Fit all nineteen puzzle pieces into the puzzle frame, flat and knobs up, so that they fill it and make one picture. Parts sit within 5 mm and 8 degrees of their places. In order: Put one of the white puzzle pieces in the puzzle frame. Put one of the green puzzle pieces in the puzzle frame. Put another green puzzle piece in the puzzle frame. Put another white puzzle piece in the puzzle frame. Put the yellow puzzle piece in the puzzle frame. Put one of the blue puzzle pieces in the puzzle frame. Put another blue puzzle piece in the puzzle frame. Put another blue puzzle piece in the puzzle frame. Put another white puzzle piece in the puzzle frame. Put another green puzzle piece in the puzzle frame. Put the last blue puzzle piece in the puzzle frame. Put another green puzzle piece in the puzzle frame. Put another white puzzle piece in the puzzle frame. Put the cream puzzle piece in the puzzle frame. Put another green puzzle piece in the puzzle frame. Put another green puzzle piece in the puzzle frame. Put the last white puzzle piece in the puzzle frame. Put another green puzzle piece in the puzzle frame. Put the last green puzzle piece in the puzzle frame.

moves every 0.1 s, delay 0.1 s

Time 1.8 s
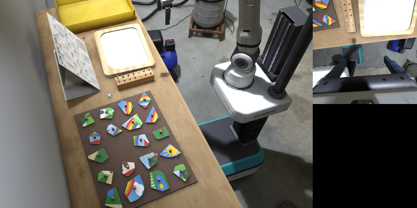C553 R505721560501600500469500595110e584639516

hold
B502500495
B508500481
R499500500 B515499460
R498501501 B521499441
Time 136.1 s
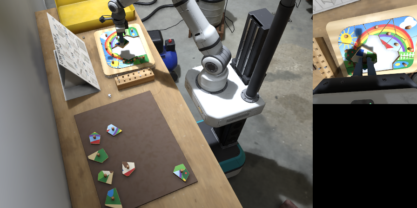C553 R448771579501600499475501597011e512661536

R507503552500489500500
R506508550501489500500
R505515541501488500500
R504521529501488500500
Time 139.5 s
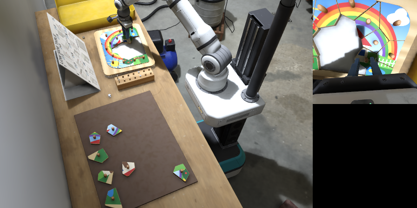C553 R449787600501600501450500587030e506673549

R477496456499512500500
R476499453500513500500
R476499451500514500500
R477499451499514500500
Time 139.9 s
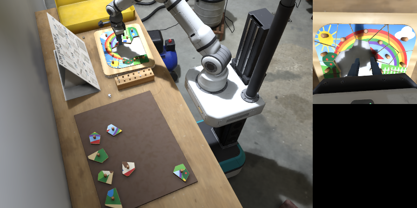C553 R439785581501600501467500595030e501671538

R480500451499513500500
R483500449500513500500
R485500448500513500500
R487500448499514500500
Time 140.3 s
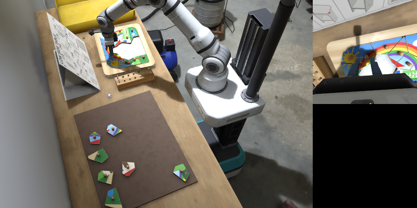C553 R430785559501600501487500599030e497670527

R489500448499514501500
R492499447500513501500
R495499446500513500500
R495500447499513500500
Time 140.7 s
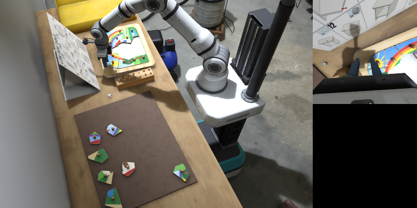C553 R426785539500600501506499600030e496668519

R496500447499513500500
R498500446499514500500
R499500446500514500500
R499500447500513500500
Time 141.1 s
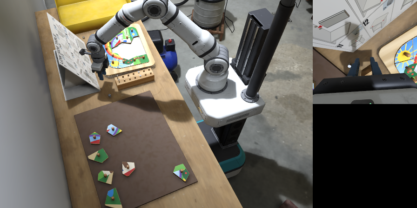C553 R424785512500600500529500596030e495667504

R499499447499513500500
R499499446499514500500
R499500446500514500500
R499500446500513500500
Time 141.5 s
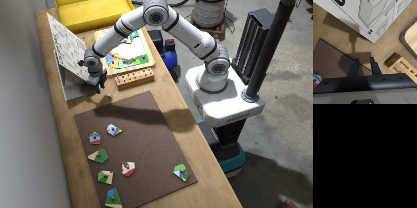C553 R423785488500600500548499588030e495668492

R499500447499513500500
R499500447499513500500
R499500446499513500500
R499499446500514500500
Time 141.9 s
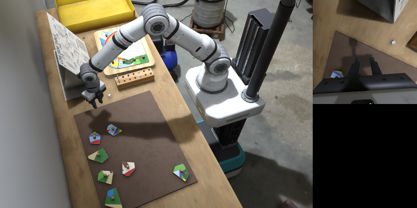C553 R422785465500600500564499577030e494671481

R499500448500514500500
R499500449499513501500
R499502453499513500500
R499503460500513500500
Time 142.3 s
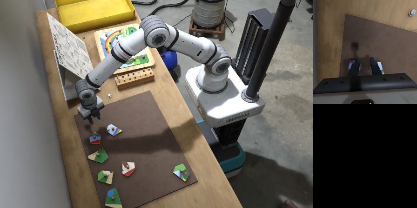C553 R421785442500600500579500562030e493676469

R500507471500512500500
R500508482499509500500
R500507490499506500500
hold
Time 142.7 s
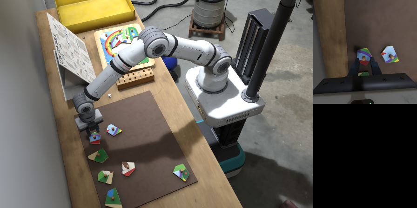C553 R421788431500600500588499548030e492680464

hold
hold
hold
hold
R500507500
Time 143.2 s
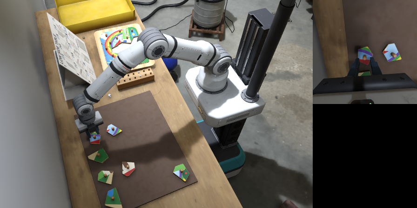C553 R421789430500600500588500547030e492680464

R499515500
R499516500
R500512500
R501506500
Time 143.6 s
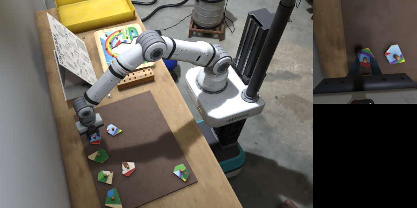C553 R420794430500600500588499547030e490684463

hold
hold
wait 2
R500500500500500500470
hold
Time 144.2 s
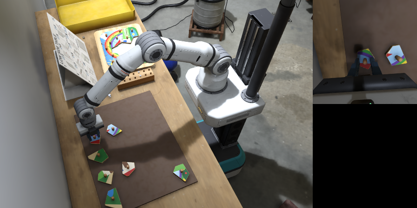C553 R420795430500600500588500547030e490684463

hold
hold
hold
hold
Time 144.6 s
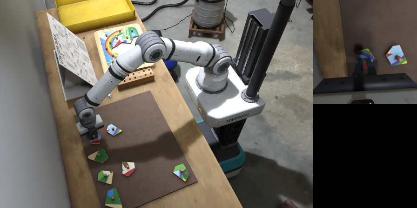C553 R420795430500600500588500547012e490684463

R500496500
R500488500
R501478501500496501500
R501470503500488501500
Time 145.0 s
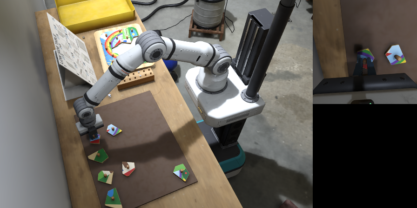C553 R420793430500600500588500547011e491683464

R502463510500483500500
R502459520501482499500
R503464532501482500500
R504475542500482500500
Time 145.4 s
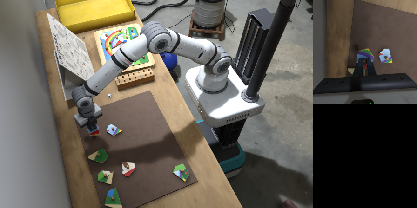C553 R421778435500600500576500565011e496674468

R504487550500482500500
R504495553500482499500
R505499554500482500500
R505500554501482500500
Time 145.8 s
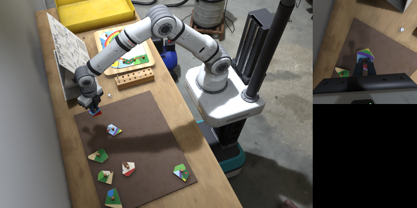C553 R423771455500600500555500584011e500665479

R505499554501482500500
R505500554501482500500
R505500554501482500500
R505499554500481500500
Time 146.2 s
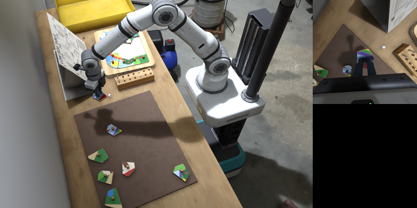C553 R426771482500600500527500596011e503660493

R505500553500481500500
R505500554501482500500
R505500554501482500500
R505499554501482500500
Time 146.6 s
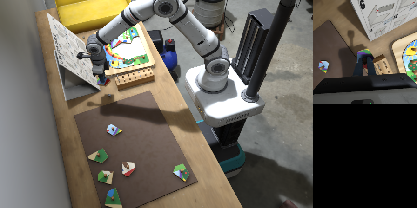C553 R428771505500600500499500600011e505658504

R504499554501482500500
R504500554501482500500
R505500553500482500500
R505500553500482500500
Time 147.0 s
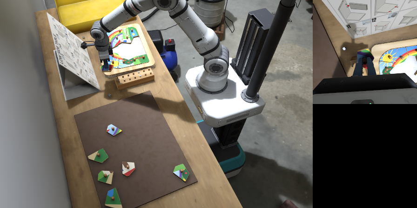C553 R430771526500600500475500597011e506659512

R505500554501482500500
R505500554501481500500
R505500554501481500500
R505499554501482500500
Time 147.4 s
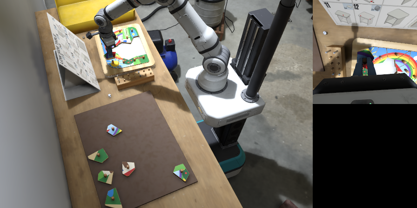C553 R433771553500600499446501584011e506662525

R505502552501482500500
R504508550501482500500
R504515542500482500500
R503522530500482500500
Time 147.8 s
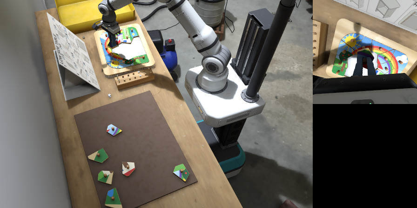C553 R435773575500600500425500566011e504667536

R502523518501482500500
R500519508501482500500
R500512502501486500500
R500505500500493500500
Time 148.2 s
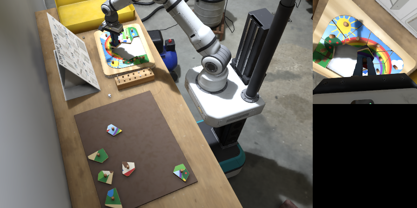C553 R436782582501600500411501546011e502672540

R500501500
hold
hold
R501505500
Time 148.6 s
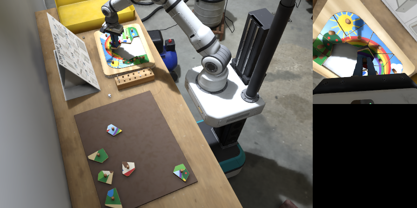C553 R436783582501600500409501541011e501672540

R502512501501501501500
R502516501
R501515500
R500513500
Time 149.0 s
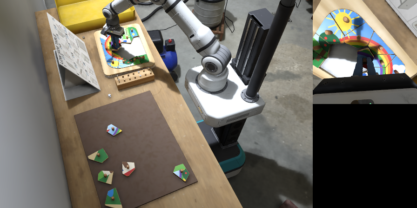C553 R437788582500600501409500541011e500674541

R500511500
R499509500
R498507499
hold
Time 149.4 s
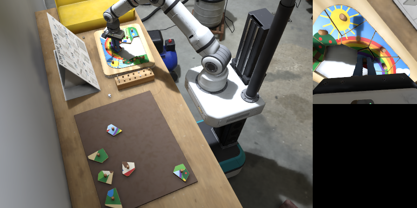C553 R436793582500600501409500541011e498677542

hold
hold
R500502500500500500519
hold
hold
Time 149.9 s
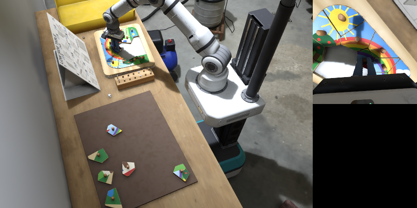C553 R436793582500600501409500541018e498677542

R500499500
hold
hold
R500496500
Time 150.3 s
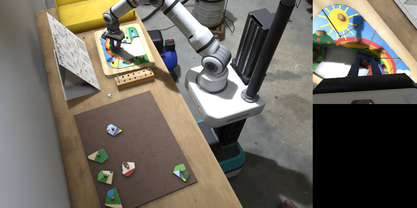C553 R436793582500600501409500541030e498677542

R500488500
R495483495
R487482487
R476486477500499500500
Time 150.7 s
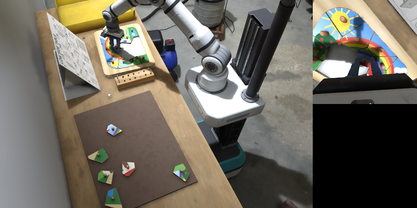C553 R435788581500600501409499541030e499674540

R468491470
R467496463
R472499456
R481500451499499500500
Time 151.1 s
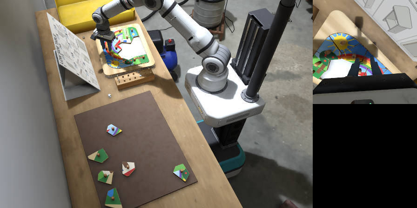C553 R421785567500600501409500541030e493677531

R491500448
R499500447
R505499447
R509500447500499500500
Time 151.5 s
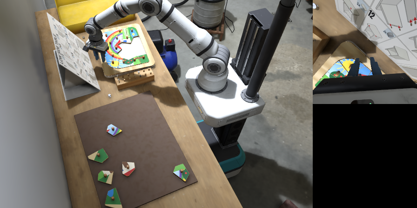C553 R418785544500600501408500540030e492673520

R512500448
R514500448
R516500449
R516500449499499500500
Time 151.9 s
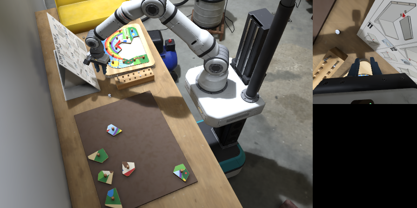C553 R423785521500600501408499539030e495667508

R516500449
R516500449
R516499449500499500500
R516499449
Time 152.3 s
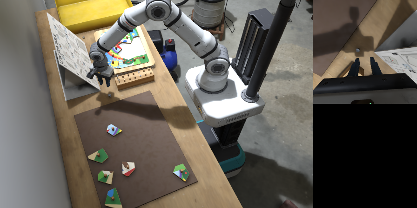C553 R429785501500600501408499538030e498664500

R516500449
R516500448
R516500448499499499500
R517500449
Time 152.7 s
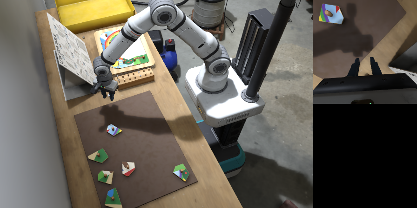C553 R436785475500600501407499537030e503661486

R517500449
R516500449
R516500449500499500500
R516500449
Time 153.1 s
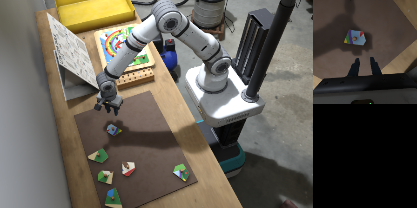C553 R443785453500600501407500537030e506662475

R516500449499499500500
R516500449
R516500449
R516500448
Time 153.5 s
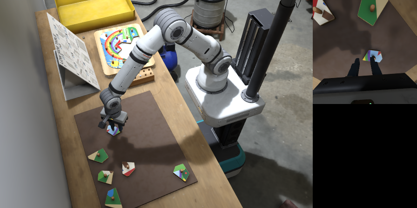C553 R450785430500600501406499535030e509664464

R516500449500499500500
R516500450
R516500451499499500500
R514502455
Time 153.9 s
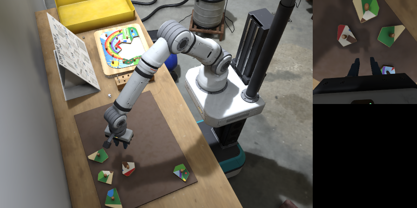C553 R456785411500600501406499535030e512667455

R512504462
R509506472
R506508482
R503507491499499500500
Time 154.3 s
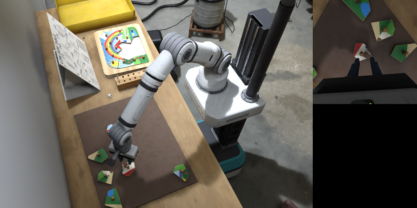C553 R461788393500600501406499534030e513673445

R501504497
hold
R500499500
hold
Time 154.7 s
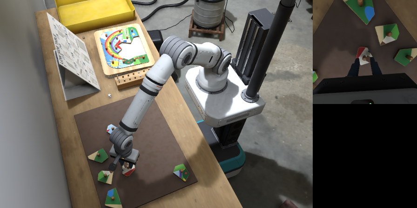C553 R461789391500600500406500533030e513674444

hold
R501507501
R502514501501500499500
R502515501
R501511500500500500500
